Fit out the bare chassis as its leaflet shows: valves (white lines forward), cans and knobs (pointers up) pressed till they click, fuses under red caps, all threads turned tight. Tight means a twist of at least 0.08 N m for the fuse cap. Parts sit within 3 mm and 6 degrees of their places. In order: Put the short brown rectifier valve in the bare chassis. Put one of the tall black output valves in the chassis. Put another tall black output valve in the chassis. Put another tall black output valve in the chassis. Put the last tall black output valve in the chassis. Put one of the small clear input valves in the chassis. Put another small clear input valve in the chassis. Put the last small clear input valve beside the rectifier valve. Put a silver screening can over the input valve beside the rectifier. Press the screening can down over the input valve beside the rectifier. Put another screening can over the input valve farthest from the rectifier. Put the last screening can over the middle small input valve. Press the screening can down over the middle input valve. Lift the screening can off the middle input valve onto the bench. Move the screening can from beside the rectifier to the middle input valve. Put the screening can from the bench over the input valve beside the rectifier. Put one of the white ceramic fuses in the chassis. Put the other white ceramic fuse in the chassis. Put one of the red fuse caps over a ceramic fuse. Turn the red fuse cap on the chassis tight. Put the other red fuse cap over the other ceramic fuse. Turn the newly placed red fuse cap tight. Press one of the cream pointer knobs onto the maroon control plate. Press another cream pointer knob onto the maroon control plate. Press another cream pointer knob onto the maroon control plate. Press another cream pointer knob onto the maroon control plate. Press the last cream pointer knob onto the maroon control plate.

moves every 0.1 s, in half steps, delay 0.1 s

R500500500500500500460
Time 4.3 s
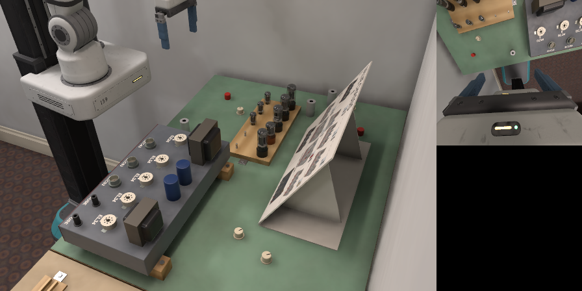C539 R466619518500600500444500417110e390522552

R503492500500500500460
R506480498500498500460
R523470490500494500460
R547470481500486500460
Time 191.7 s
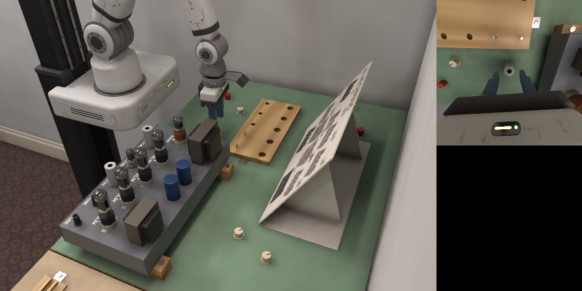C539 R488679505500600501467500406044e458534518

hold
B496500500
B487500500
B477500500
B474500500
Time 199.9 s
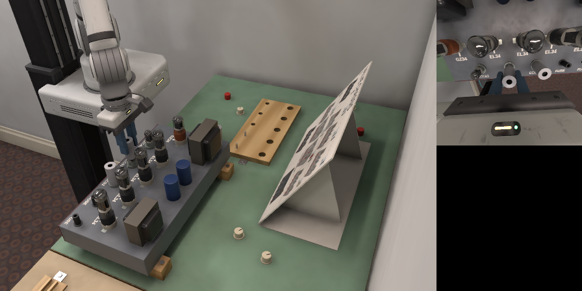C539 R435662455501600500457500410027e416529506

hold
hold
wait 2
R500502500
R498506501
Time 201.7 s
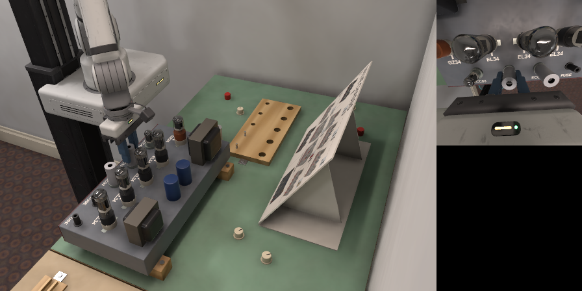C539 R435668455501600500457500410027e418532501

R498510501
R498502501
R498498501
R498494501
hold
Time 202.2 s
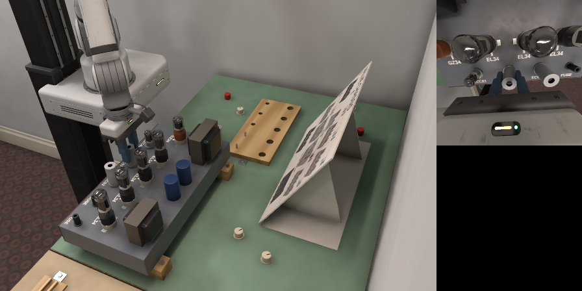C539 R435668455501600500457500410027e418531501

hold
R498494501500500500513
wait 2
R500496500
hold
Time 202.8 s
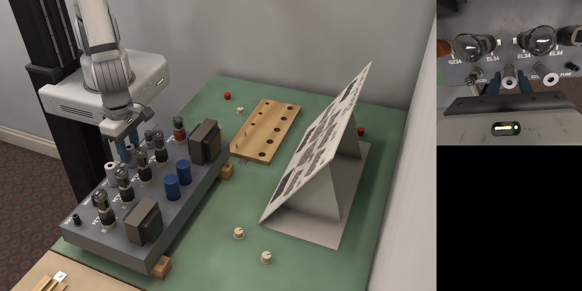C539 R435668455501600500457500410040e418531502

hold
hold
R500486500
R500468500
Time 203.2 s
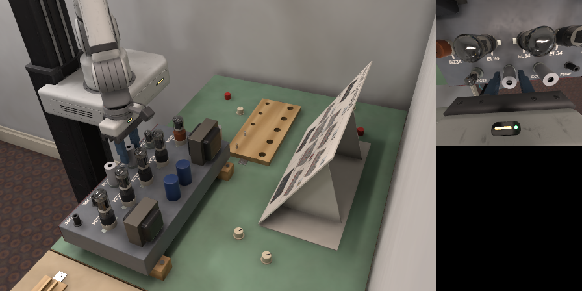C539 R435668455501600500457500410040e417531503

R503444505
R509428511500500500504
R529424529
R551432549
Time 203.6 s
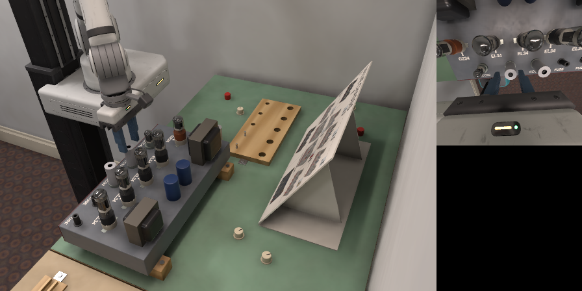C539 R436655457501600499457500410044e414526515

R566448565
R573464573
R579482576
R583494578
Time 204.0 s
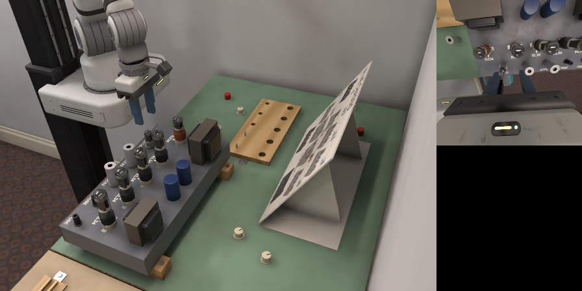C539 R450645470501600499457499410044e414523528

R583508578
R582520576
R581534575
R577546572
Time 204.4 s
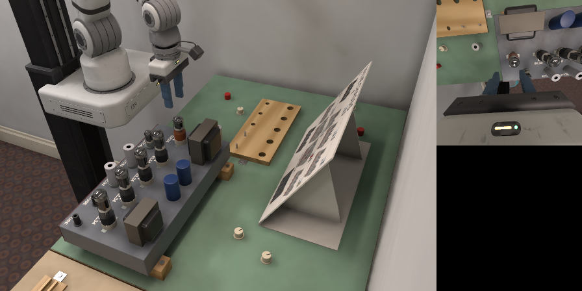C539 R467647486500600499457499410044e419523530

R573560566
R567572560
R560584552
R550590544
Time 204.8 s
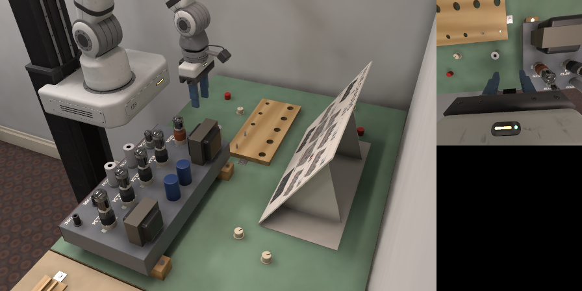C539 R481660499500600499457499410044e435528526

R535588530502500499500
R519578516
R509554506
R502532503
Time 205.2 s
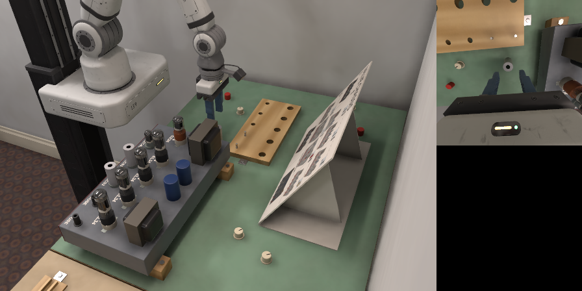C539 R488677505500600500457500410044e451536521

hold
R498504501
hold
hold
hold
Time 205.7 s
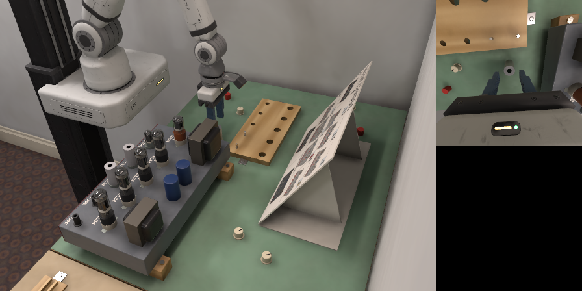C539 R488679505501600500457500410044e452537520

R502514499
R501528497
R501544497
R500552500
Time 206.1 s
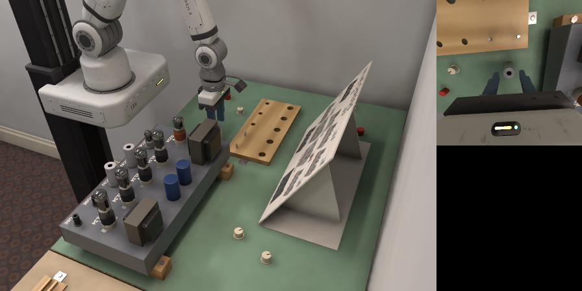C539 R488685505501600500457500410044e457540518

R498544501
R500528500
hold
R498502501
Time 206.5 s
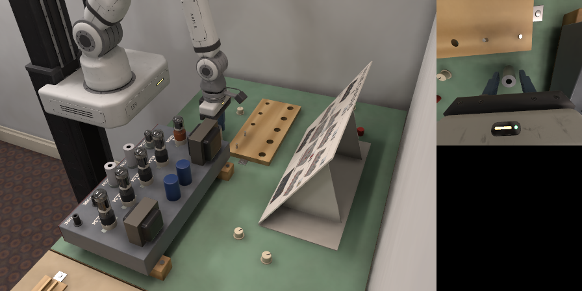C539 R488691505501600500457500410044e462545516

hold
R500500500500500500460
R500500500500500500460
R500500500500500500460
hold
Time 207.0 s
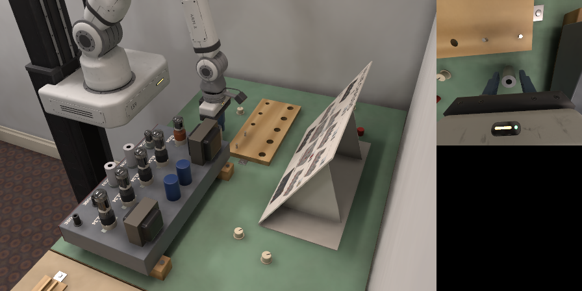C539 R488691505501600500457500410038e462544516

R500498500500500500466
hold
R500500500
hold
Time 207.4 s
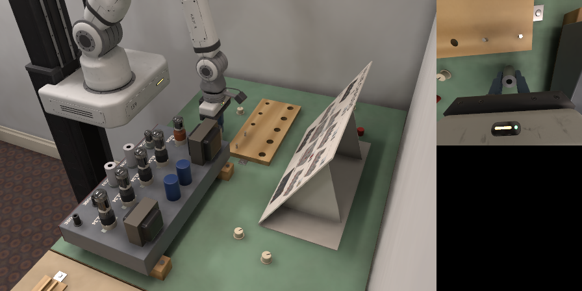C539 R488691505501600500457500410027e462544516

hold
hold
R500486500
R497468499
R488442496
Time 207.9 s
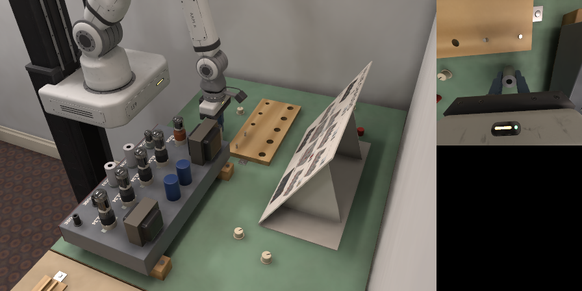C539 R488688505501600500457500410027e460542517

R478420490
R467408485
R455406481
R449406475
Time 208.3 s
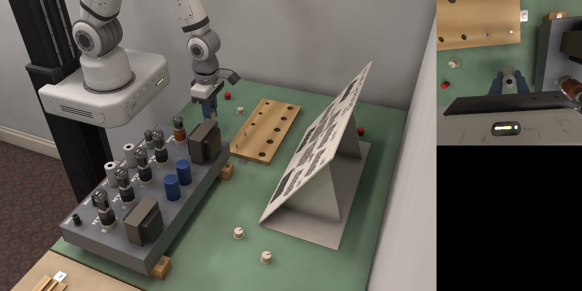C539 R482670502501600500457500410027e441531522

R445410471
R441416468
R438420463
R433426456
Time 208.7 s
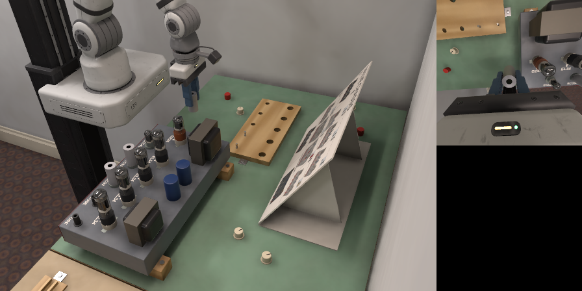C539 R469652495501600500457501410027e420523531

R429434452
R426446444
R422458438
R425484436
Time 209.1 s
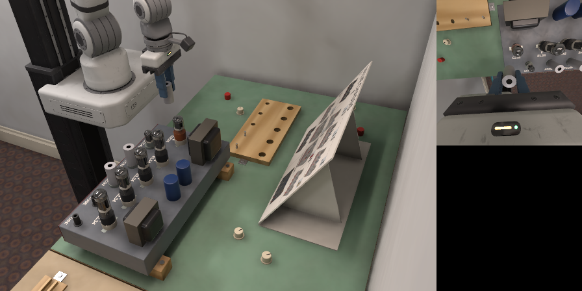C539 R454640484502600500457501410027e408522538

R434510437
R454534451
R474548469498500501500
R490544487
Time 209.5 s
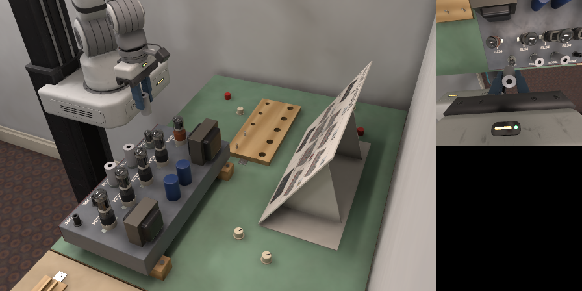C539 R444646475501600500457501410027e410522532

R497528495
R499512498
R500504500
hold
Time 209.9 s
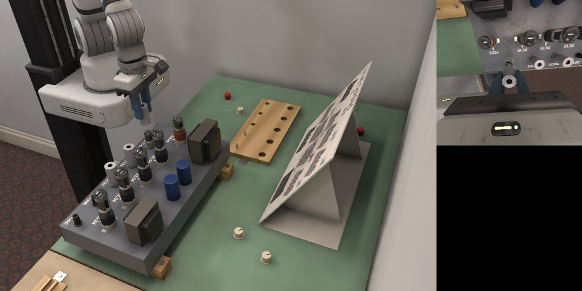C539 R443649474501600500457500410027e412523528

hold
hold
R500518500
R500534500
R500538500
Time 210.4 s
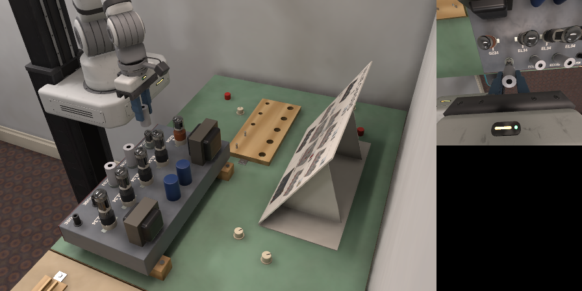C539 R443653474501600500457500410027e413523526

R502534499
R501532502
R500534500
R500530500
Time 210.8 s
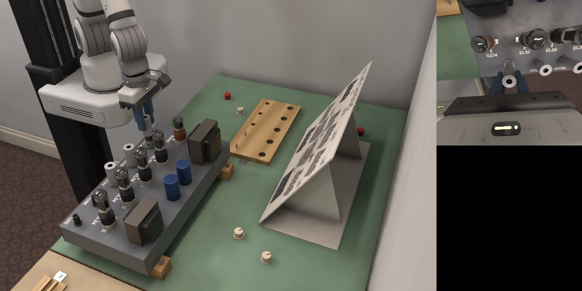C539 R444660474501600500457500410027e417525519

R500524500
R500512500
hold
hold
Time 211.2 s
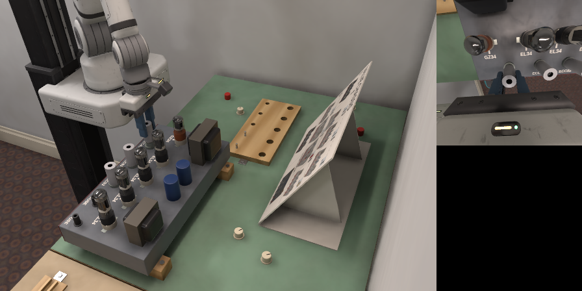C539 R444663474501600500457500410027e419526516

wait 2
R500502500
R500504500
R500512500
R500520500
R500520500
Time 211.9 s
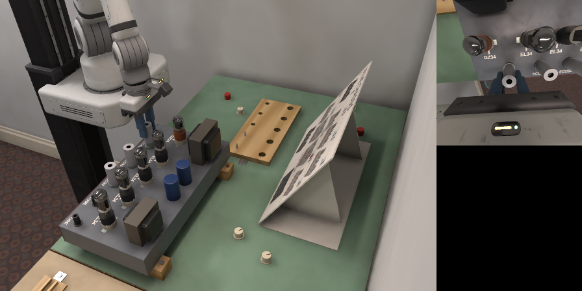C539 R444665474501600500457500410027e420527514

R500516500
R498512501
R498518501
R498524501
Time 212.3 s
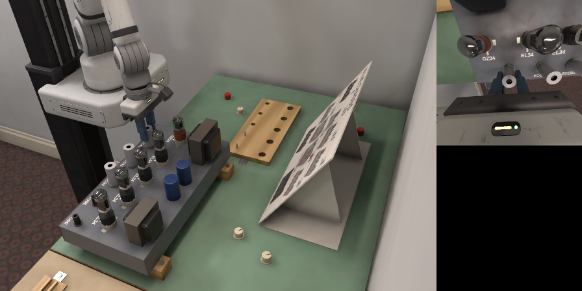C539 R444667474501600499457500410027e421527512

R500526500
hold
R498520501
hold
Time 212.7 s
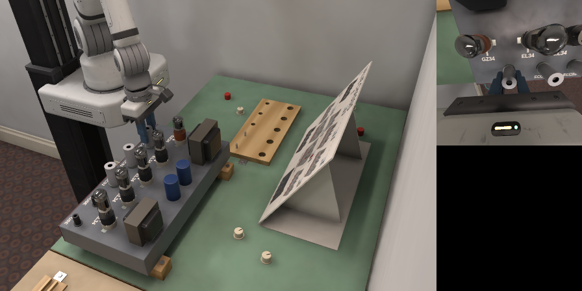C539 R444668474501600499458500409027e421528511

hold
R498510501
R498502501
R498498501
R498494501
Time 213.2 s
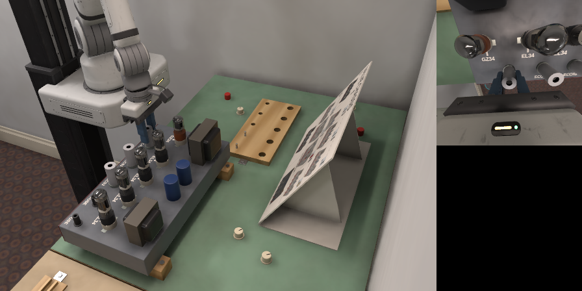C539 R444668474501600499457500410027e421528512

hold
hold
R498494501501500502513
hold
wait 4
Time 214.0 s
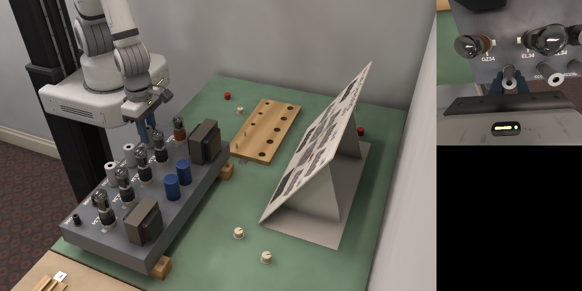C539 R444668474501600500457500410031e421528512

R500498500500500500500
hold
hold
hold
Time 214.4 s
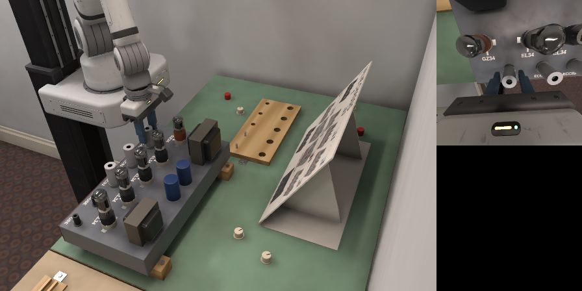C539 R443668474501600500457500410040e421528512

R500484500
R500466500
R504442502500502500500
R513426506500508500480
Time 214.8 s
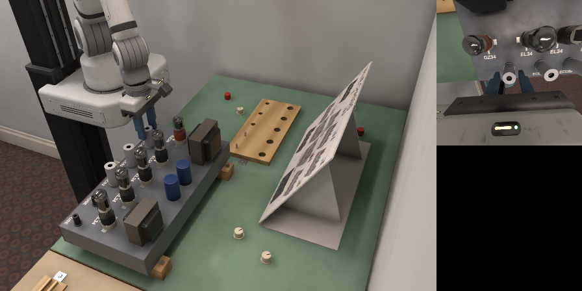C539 R444661474501600500457500410040e418525519

R540426515500522500500
R569440528500536500500
R594462534500548500500
R607482537502556499500
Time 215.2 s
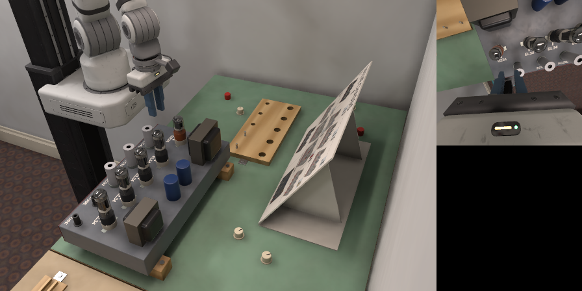C539 R456648479501600499437499423020e415523529

R613500539502560499500
R614514536502564499500
R611530535502566499500
R608542530502566499500
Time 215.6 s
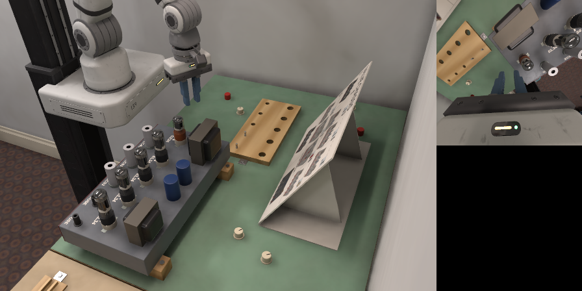C539 R479650487500600499409499458020e427526525

R599560524501562497500
R590576517501560497500
R572594510502558499500
R553604505502550499500
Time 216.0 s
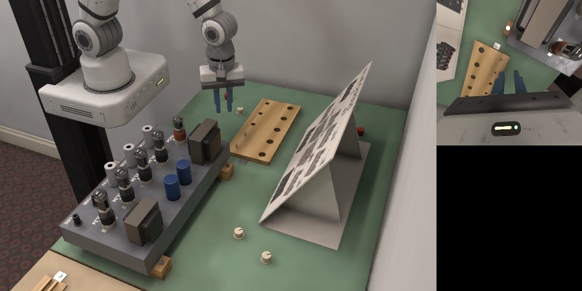C539 R498665491499600499400499501020e447534519

R532602502501534497500
R516588500501520497500
R504562500
R499536498
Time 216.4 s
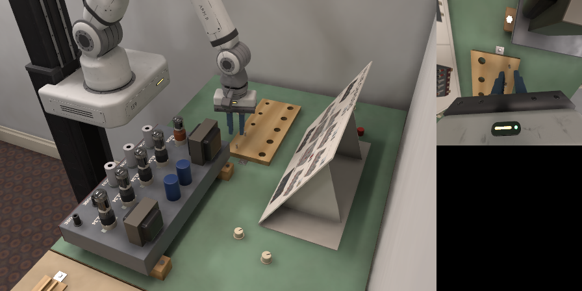C539 R503682491500600500402500518020e460544512

R497516499
hold
hold
hold
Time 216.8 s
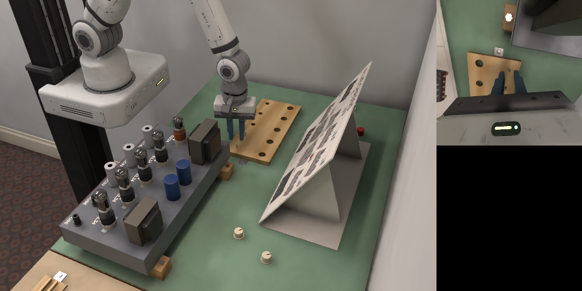C539 R502684491500600500402500518020e461546512

hold
R498516501
R498532501
R498536501
R500528500
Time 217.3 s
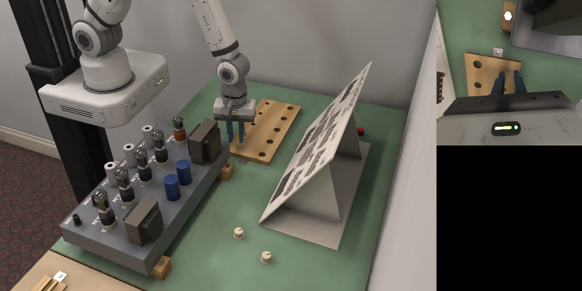C539 R502689491500600500402500518020e465549510

hold
R500504500
hold
R500500500500500500480
hold
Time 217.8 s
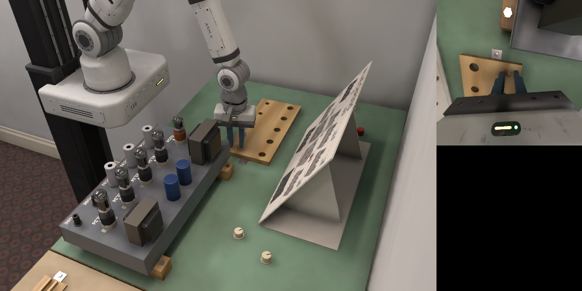C539 R502691491500600500402500518020e466550509

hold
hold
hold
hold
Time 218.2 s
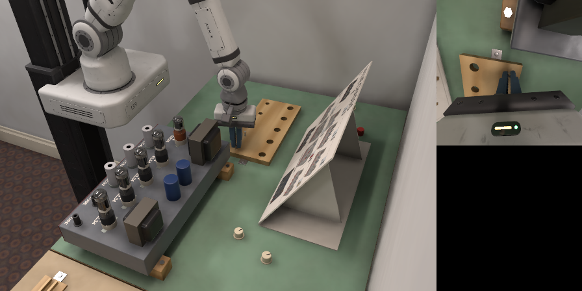C539 R502691491500600500402500518005e466550509

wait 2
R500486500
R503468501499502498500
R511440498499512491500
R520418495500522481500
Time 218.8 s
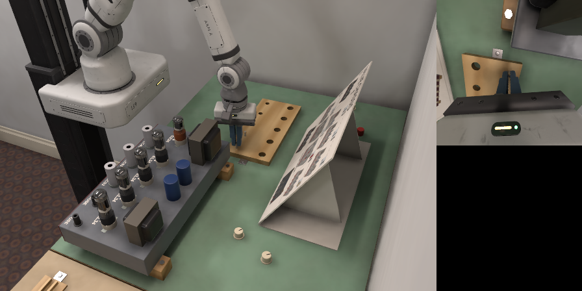C539 R503687491501600500402501519005e462546511

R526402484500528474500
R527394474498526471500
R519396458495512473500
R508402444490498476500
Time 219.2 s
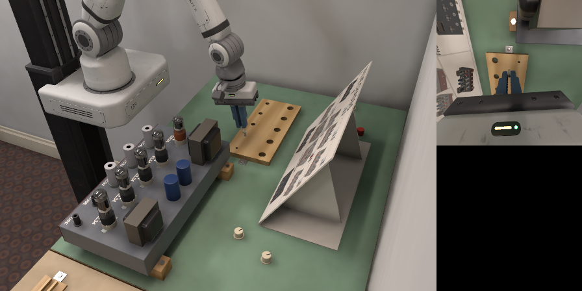C539 R508667487520598497409520536005e446534517

R492412430484484482500
R476422423479474489500
R460434419476464499500
R447444417475460506500
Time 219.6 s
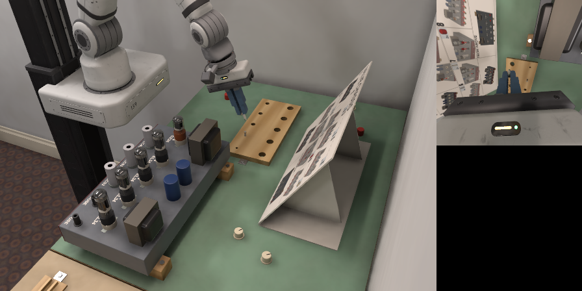C539 R505649472532594490408534520005e433529519

R434456419477458512500
R424464422479460515500
R415472430483462518500
R409480436486464520500
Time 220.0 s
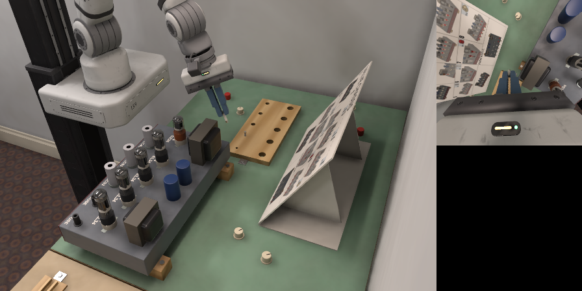C539 R491640456529594484405527487005e424527518

R402486440492468521500
R399488442494472520500
R398490445495476519500
R397494446496476521500
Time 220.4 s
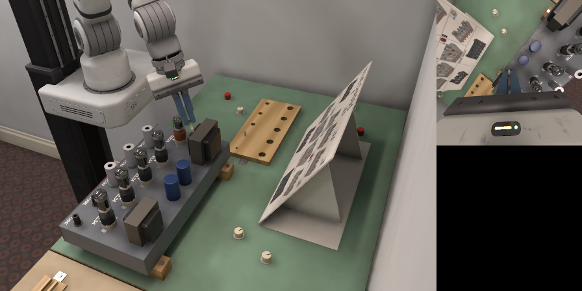C539 R471636443520597484407513464005e419526516

R398496445498474520500
R399498442498474520500
R401500441500472519500
R402504440499470517500
